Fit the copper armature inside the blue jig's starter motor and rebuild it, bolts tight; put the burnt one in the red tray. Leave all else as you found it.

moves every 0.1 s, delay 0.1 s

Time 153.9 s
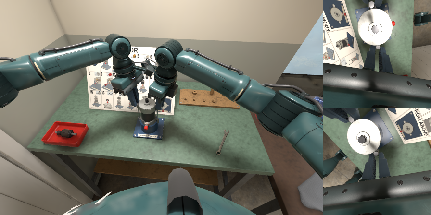C546 R498597349487599509553499585012e567557304 L476599354513599492446500416012e412544311 E506546

R502500503499452501500 L498500497500452500500
R501500504500449501500 L499500496500449500500
R499500504500449500500 L500500496501448500500
R499500503500456500493 L501500497501455500493
R500500500500491500500 L500500500500491500500e498497499
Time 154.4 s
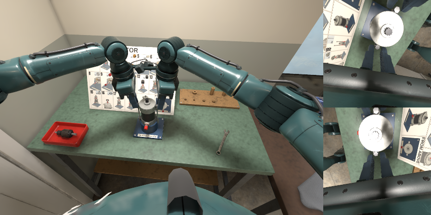C546 R498597351485599497479500598015e564554305 L476599352515599503521500402015e406544308 E506546

R501500497500529500495 L500500502499530500495
R500500496500548500495 L500500503499548500495
R499500496500551500500e510506498 L501500504500551499500
R498500496500551500500 L501500504500551499500
R498500497500544500510 L502500503500544500510
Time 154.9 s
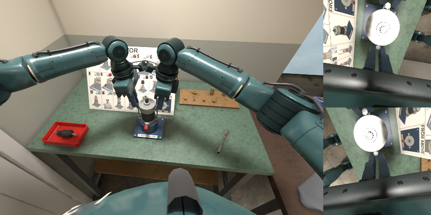C546 R498598350485599503522500598008e566556304 L476599353515599496478500402009e408544309 E506546

R499500500500509500500 L501500501500509500500e502497501
R501500502499470500504 L499500498500471500500
R501500503499452500500 L498500496501452500500
R501500504500449501500 L499500496501448500500
R500500504500449501500 L500500497500448500500
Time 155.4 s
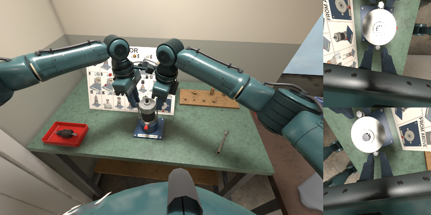C546 R498598350485599503518500598015e566556304 L476599353515599497482500402019e408544309 E506546

R500500503500455500493 L501500497500455500490e494497497
R500500501500489500500 L500500499500489500500
R500500498500526500495e509502499 L499500502500526500487
R499500496500543500500 L500500503499544500500
R496500495501547500500 L501500503499547499500
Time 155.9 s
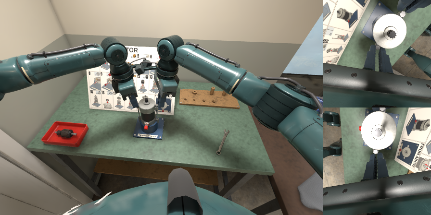C546 R499597351485599497480500598000e564553305 L475599353515599503520500402009e406543308 E506546

R495500496501539501500 L501500502499538499500
R495500497500520501500 L501500501500520499500
R496500499
hold
R500500500500500500500 L500500500500500500500
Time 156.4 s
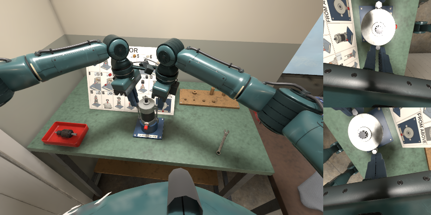C546 R499597350486599505532500595000e567556304 L475599354515599495468500405009e409544309 E506546

hold
hold
hold
hold
R500500500500500500509 L498500500500500500510
R501500500500500500516 L497500500500500500507
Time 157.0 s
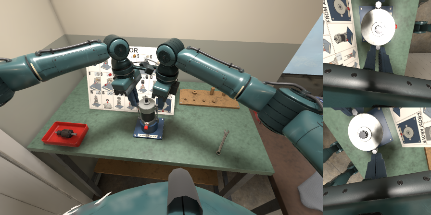C546 R499597350487599504531500595000e567556304 L475599354515599495468500405009e409544309 E506546

R502500500 L497500500
R502499500500500500517 L498499500500500500511
R502494500500499500500 L498494500500498500500
R501489500500496501515 L498489500500496500523
R499489501500490501500 L499488500500490500500
